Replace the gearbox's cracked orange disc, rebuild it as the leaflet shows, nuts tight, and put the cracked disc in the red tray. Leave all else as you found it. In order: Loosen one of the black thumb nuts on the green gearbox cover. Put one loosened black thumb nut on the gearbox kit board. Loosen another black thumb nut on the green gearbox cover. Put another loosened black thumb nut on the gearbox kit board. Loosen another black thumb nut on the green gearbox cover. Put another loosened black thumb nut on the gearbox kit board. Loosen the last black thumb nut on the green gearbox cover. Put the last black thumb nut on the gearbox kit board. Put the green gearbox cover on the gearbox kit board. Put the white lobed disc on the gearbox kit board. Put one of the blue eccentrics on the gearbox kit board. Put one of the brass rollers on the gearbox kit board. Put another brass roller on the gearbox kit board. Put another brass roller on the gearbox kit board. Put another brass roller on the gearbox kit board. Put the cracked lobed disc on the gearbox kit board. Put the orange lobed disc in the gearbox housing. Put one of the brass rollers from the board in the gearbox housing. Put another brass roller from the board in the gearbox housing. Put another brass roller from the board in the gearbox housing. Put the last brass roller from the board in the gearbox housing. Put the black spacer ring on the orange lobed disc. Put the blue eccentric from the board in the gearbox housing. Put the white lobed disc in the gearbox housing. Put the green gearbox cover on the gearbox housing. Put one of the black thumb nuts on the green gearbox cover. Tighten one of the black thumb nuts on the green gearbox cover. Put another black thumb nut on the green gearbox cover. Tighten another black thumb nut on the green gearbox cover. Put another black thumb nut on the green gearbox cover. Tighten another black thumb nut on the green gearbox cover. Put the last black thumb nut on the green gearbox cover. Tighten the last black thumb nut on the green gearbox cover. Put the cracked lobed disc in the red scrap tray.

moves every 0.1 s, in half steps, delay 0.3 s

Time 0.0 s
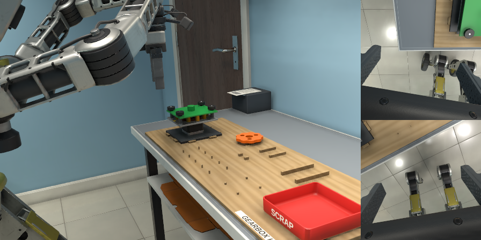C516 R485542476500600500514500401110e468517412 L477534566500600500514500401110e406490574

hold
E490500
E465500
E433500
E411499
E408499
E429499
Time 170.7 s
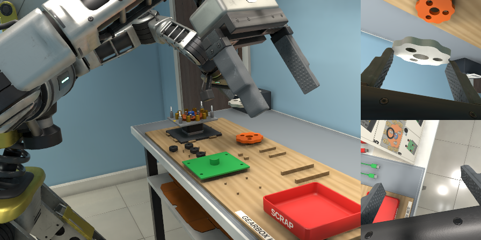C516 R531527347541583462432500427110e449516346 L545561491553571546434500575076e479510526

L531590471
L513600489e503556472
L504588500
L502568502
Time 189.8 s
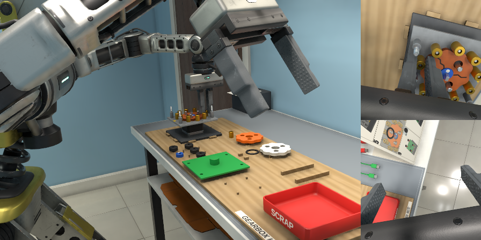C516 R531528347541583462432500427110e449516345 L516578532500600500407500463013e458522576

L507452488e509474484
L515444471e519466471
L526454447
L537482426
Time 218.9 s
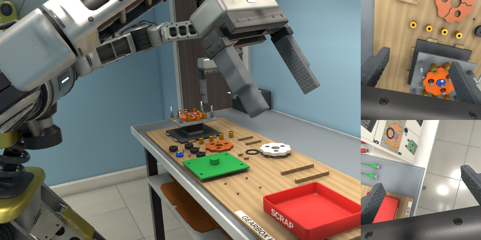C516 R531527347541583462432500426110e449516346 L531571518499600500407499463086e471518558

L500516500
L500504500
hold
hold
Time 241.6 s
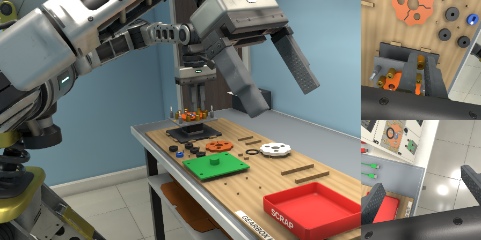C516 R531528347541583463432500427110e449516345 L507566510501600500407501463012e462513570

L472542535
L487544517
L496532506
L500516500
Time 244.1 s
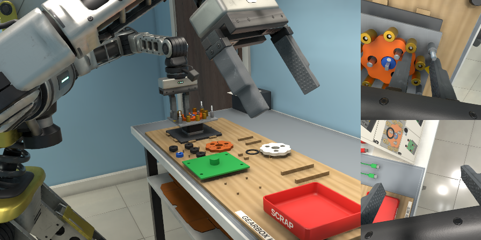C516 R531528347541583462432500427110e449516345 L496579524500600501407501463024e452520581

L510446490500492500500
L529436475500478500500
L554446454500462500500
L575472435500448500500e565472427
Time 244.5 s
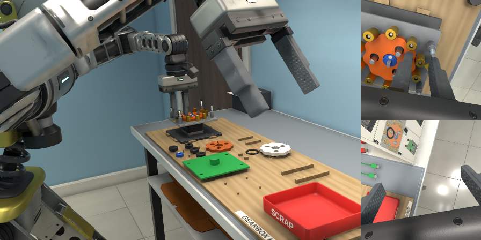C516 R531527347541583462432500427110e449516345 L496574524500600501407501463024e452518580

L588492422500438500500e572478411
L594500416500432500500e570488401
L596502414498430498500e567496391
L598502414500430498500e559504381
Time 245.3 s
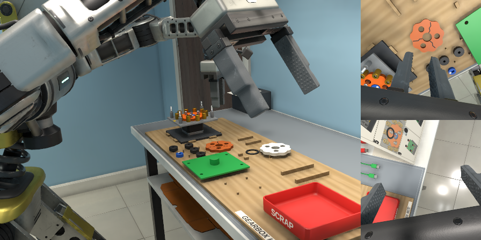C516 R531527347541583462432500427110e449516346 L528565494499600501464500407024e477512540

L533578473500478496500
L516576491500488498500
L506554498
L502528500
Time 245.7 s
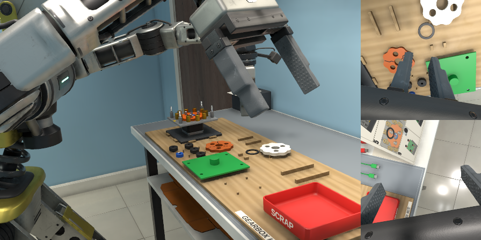C516 R531528347541583462432500427110e449516345 L541575482499600500497500400024e482520522

hold
hold
hold
L500502500500500498520
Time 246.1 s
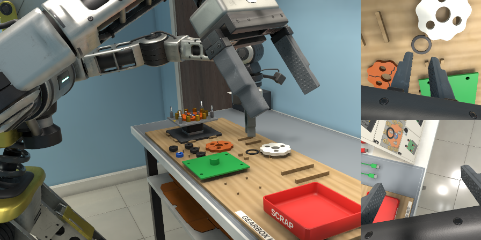C516 R531528347541583462432500426110e449516345 L542582482499600500499500400024e482524521

L500506500
L500506500
L500510500
L500518500
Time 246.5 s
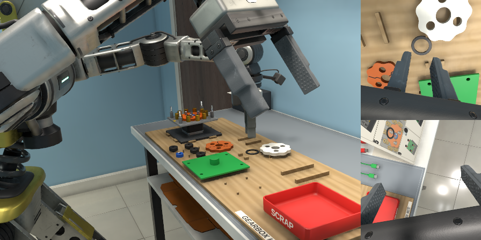C516 R531528347541583462432500427110e449516345 L542583482500600500499500400044e482524522

L498530500
L498540500
L500542500
L500536500
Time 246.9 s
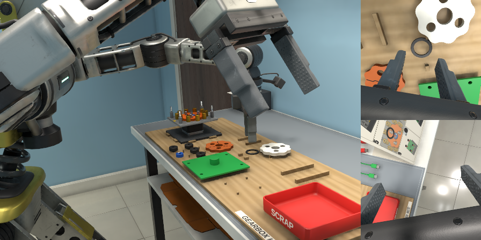C516 R531528347541583462432500427110e449516345 L542587482500600500499500400044e482526522

L500526500
L500514500
hold
hold
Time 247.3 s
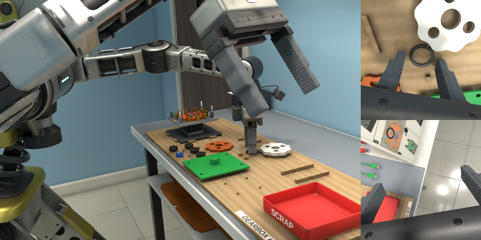C516 R531528347541583462432500427110e449516345 L542595482500600500499500400044e483531522

hold
L500502500
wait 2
L500502500500500500497
hold
L500502500500500500497
hold
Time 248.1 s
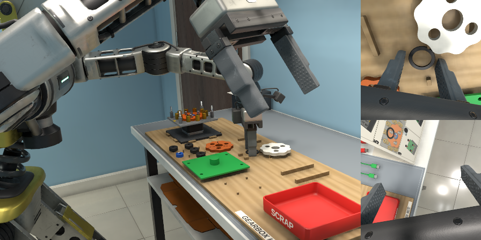C516 R531528347541583462432500426110e449516345 L542595482500600500499500400041e483531522

L500502500500500500497
hold
L500502500500500500497
hold
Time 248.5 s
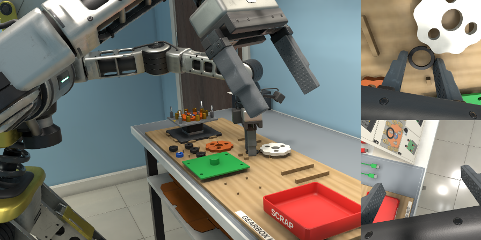C516 R531528347541583462432500426110e449516345 L542595482500600500499500400034e483531522

hold
L500502500500500500496
L500496500500500500509
L498484500
L498464502e500474504
L500446500e498462498
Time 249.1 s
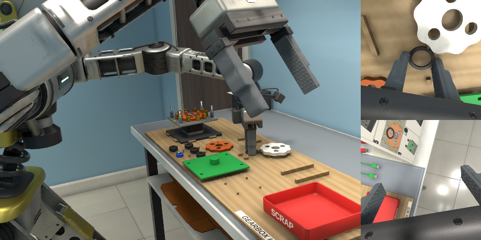C516 R531528347541583462432500427110e449516345 L542595482500600500499500400034e483531522

L500426500e496458498
L498406500500502502500
L489402516500506502500
L470412539500514500500
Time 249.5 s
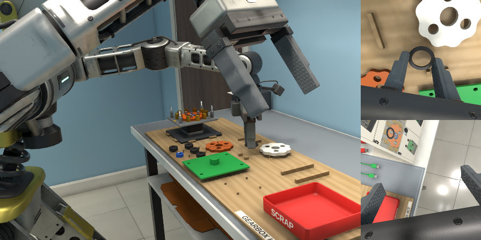C516 R531528347541583462432500427110e449516345 L542586482501600500499500400034e482524523

L451438564500522500500
L436470583500530500500e467466619
L430494593500534502500e457478622
L426502597500536502500
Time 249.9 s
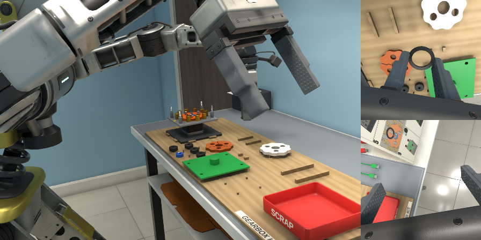C516 R531528347541583463432500426110e449516346 L538567487501600500492500400034e479514534

L424502597500538502500
L424502597500538502500
L426502595500536502500
L428504591500534502500
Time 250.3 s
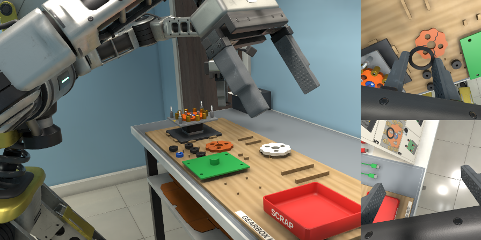C516 R531528347541583463432500426110e449516346 L521565510501600500464500407034e469511560

L441516577502528502500e435514565
L457536556502520502500e450516546
L475546533500512502500
L487542515500506500500
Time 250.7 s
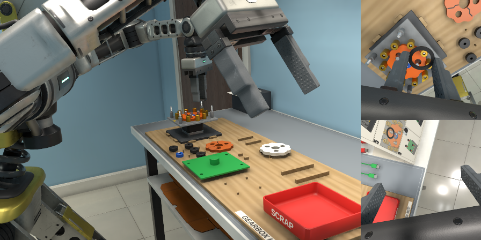C516 R531527347541583463432500426110e449516346 L507566528501600500443500418034e454515578

L498526504
L500514500
hold
hold
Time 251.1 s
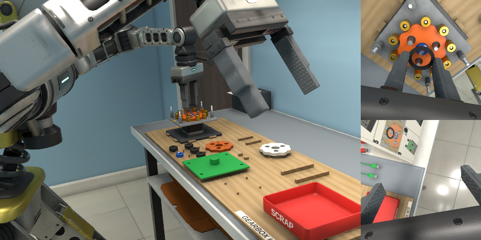C516 R531527347541583462432500427110e449516346 L503574533500600500438500422034e450518582

hold
L500506498
L500510498498500498500
L500510500
L500508502
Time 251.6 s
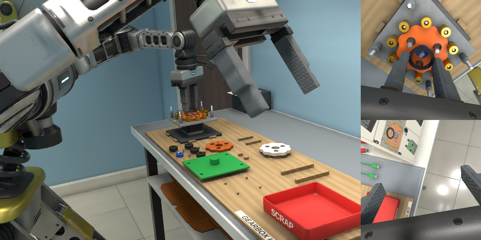C516 R531527347541583462432500426110e449516346 L503574533501600500438500421034e450518582

L500506500
L500506500
L500506500
L500508500
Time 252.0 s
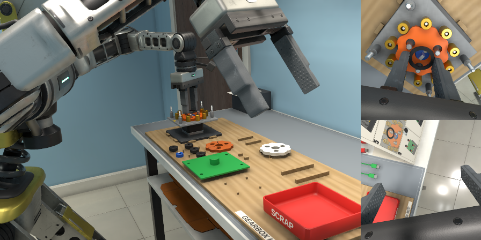C516 R531528347541583462432500426110e449516346 L503577533501600499438500421034e450519582

L500510500
L500510500
L500506500
hold
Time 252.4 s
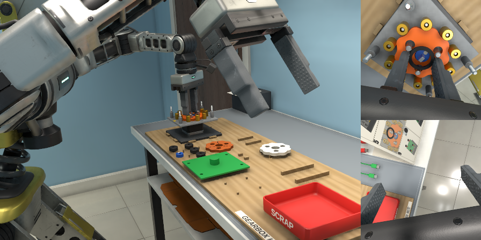C516 R531528347541583462432500426110e449516346 L503578533501600499438500422034e450520582

hold
L500502500500500500514
L500502500500500500507
hold
hold
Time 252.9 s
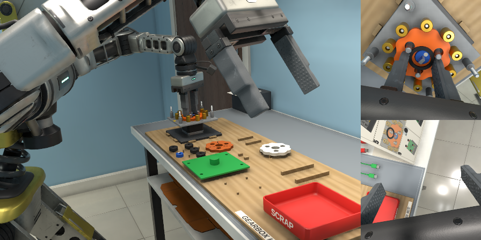C516 R531528347541583462432500426110e449516346 L503579533502600499438500422035e450520582

L500490500
L500470500
L499446488
L494432466
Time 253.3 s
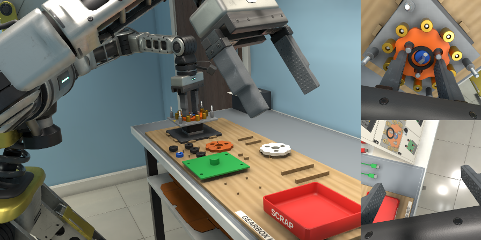C516 R531528347541583462432500427110e449516346 L503578533501600499438500421041e450520582

L487442435e525464471
L482468405e540462456
L477490387502500502500
L475500377
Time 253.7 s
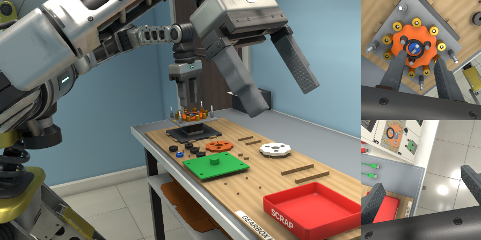C516 R531527347541583462432500427110e449516346 L501565523502600499438500421041e452515579

L475506377
L475512381e556486418
L480534401500502502500e545494430
L487564435
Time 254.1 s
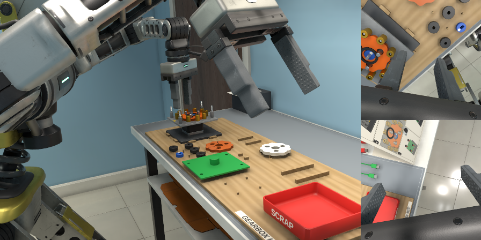C516 R531528347541583462432500427110e449516346 L497565500501600500438501421041e464509565

L493576468
L498562490
L500538498
L500516500
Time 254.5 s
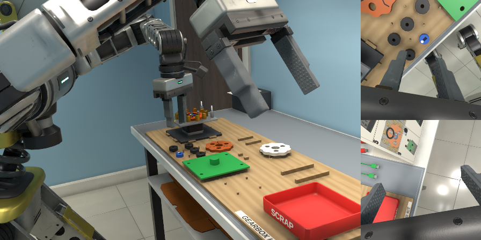C516 R531528347541583462432500427110e449516346 L493576485500600501438500422041e472512553

hold
hold
L500504502500500500487
L500506500
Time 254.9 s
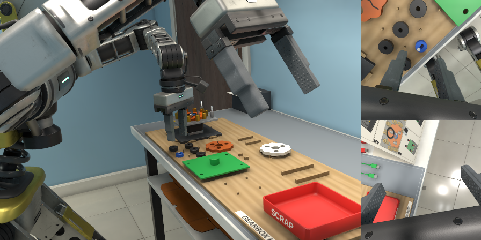C516 R531527347541583462432500426110e449516346 L493581485500600500437500422041e473514553

L500506500
L502508500
L500518500500498500500
L500530500
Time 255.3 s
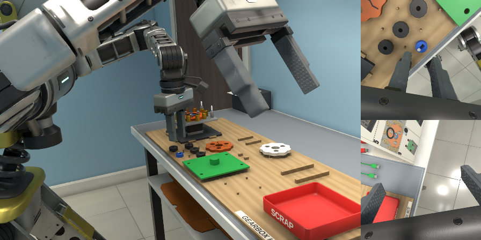C516 R531528347541583462432500426110e449516346 L493582485500600500437500422028e473515553

L498540500
L500542500
L500536500
L500526500
